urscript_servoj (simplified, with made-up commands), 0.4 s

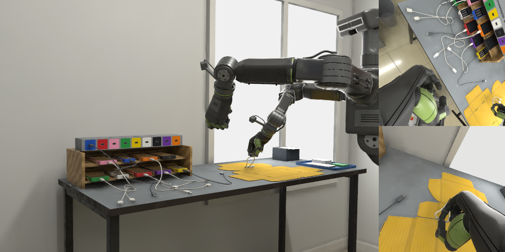R joints 95 15 -119 103 -126 84 -30, 504 -61 78, 18 16 -97, 67 -74 0, 0, tips 18 38 106, 19 51 108, 7 45 65, -10 42 58, -22 41 53. L joints 115 78 -113 76 -52 77 -121, 472 416 265, -5 -90 -42, -55 -33 77, 6, tips 17 -32 106, 18 -62 108, 6 -43 74, -10 -40 66, -21 -39 59. Torso joints 422. Base. Camera 46 1594 303, 43 -90 -5, -90 -43 1
right: servoj([1.6666, 0.2641, -2.0704, 1.7967, -2.1915, 1.4618, -0.5282])
right: rq_move(255)
right: set_thumb([0.018, 0.038, 0.106])
right: set_index([0.019, 0.051, 0.108])
right: set_middle([0.007, 0.045, 0.065])
right: set_ring([-0.010, 0.042, 0.058])
right: set_little([-0.022, 0.041, 0.053])
left: servoj([2.0059, 1.3670, -1.9720, 1.3349, -0.9095, 1.3380, -2.1034])
left: rq_move(240)
left: set_thumb([0.017, -0.032, 0.106])
left: set_index([0.018, -0.062, 0.108])
left: set_middle([0.006, -0.043, 0.074])
left: set_ring([-0.010, -0.040, 0.066])
left: set_little([-0.021, -0.039, 0.059])
set_torso([0.422])
set_base([0.000, 0.000, 0.0000])

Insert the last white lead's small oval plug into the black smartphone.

right: servoj([1.6682, 0.1324, -2.0178, 1.8235, -2.1565, 1.5295, -0.4921])
right: set_thumb([0.018, 0.042, 0.104])
right: set_index([0.020, 0.047, 0.105])
right: set_ring([-0.011, 0.043, 0.057])
left: rq_move(239)
left: set_middle([0.006, -0.044, 0.074])
left: set_little([-0.022, -0.039, 0.059])
set_base([0.000, 0.000, -0.0001])
